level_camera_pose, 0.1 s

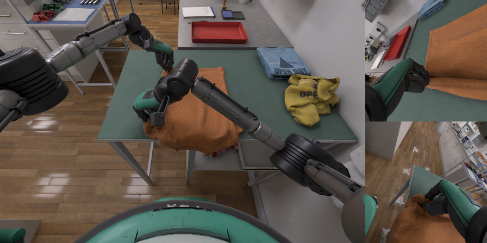R -101 400 268, 0 100 0, -95 0 31, 0, tips 14 42 123, 17 58 126, 4 55 125, -13 48 122, -27 50 110. L -74 413 556, 0 100 0, -85 0 -52, 0, tips 16 -50 121, 22 -59 126, 5 -51 123, -13 -50 122, -27 -52 109. Base. Head 0 52. Camera 1340, 0 83 56, 100 0 0
R475600317500600500405500531000t500500500i500500500m500500500r500500500l500500500 L481603389500600500415500448000t500500500i500500500m500500500r500500500l500500500 B500500500 E500500

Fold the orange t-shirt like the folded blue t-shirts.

R474600317t504521491i503482493m500492497r500502500l500502500 Lt502486493i498516494m500502499l500498500
